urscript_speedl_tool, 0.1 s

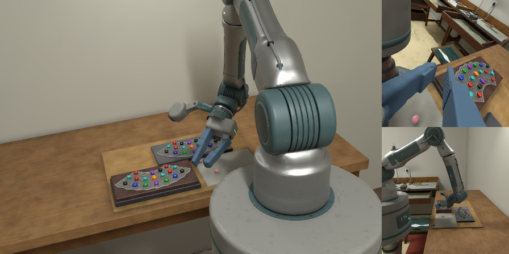R -32 673 1064, -48 49 -73, -86 -10 50, 18. Base. Camera 755, -4 47 88, 100 8 0

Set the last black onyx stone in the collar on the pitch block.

speedl(in_tool([-0.057, -0.168, -0.109, -0.24, -0.06, 0.03]), a=5)
rq_move(204)
set_base([0.000, 0.000, 0.00])
